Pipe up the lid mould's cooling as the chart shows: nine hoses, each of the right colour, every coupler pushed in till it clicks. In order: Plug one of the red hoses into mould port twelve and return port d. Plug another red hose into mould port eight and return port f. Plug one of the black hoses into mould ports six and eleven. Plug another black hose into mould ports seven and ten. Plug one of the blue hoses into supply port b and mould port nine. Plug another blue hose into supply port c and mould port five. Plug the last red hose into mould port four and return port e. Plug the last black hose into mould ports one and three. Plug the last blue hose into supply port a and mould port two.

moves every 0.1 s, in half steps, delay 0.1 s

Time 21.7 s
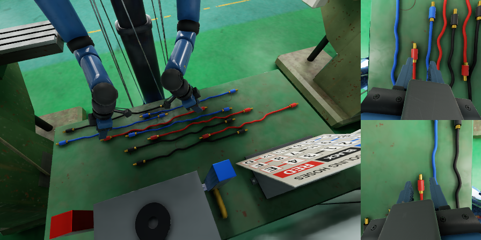C560 R410655324455588482461499592036e393603401 L517655358546588513524502403033e505604428

R508506502495514503500 L514504524498484494500
L506502513498492497500
R500500500500502500500
hold
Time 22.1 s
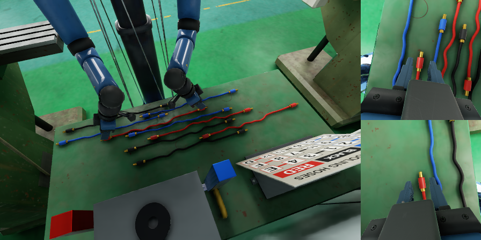C560 R411655324453586484467500594036e394603399 L519655361547587516532500405033e505603430

hold
R500512500 L500512500
R502526499 L501526502
R500536500 L501536502502498499500
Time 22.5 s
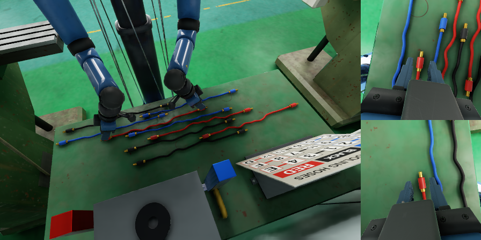C560 R411658324453586484467500595036e394603399 L519658361547587516532500405033e505604430

R500540500499500498500 L500542500
R500534500 L499534498
R500522500 L500522500
R500510500 L500510500
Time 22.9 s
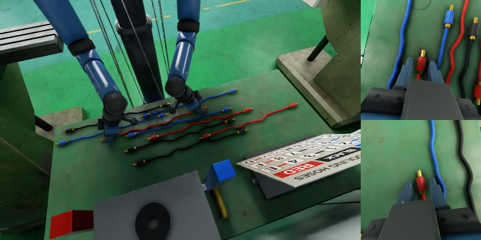C560 R411666324453587483467500595036e394603399 L519666361548586517533500405033e505604429

hold
R500500500
R500500500500500500464 L500500500498500501467
hold
hold
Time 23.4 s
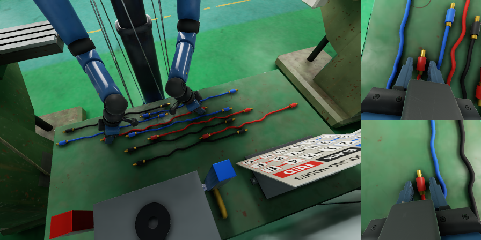C560 R411666324453587483467500595036e394603399 L519666361547587516533500405033e505604429

hold
hold
hold
R500498500 L500498500
